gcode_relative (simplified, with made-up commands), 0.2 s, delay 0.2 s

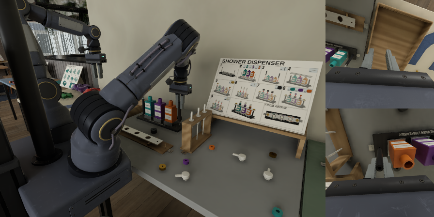R 576 -116 132, 0 0 -100, 0 100 0, 15. L 372 298 281, 0 0 -100, -18 98 0, 29. Base. Camera -163 -608 444, 72 60 -35, 63 -77 -2

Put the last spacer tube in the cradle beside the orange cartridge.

T1 G91 G1 X-0.2 Y0.2 Z-5.0 A0.0 B0.0 C0.0 S7.0
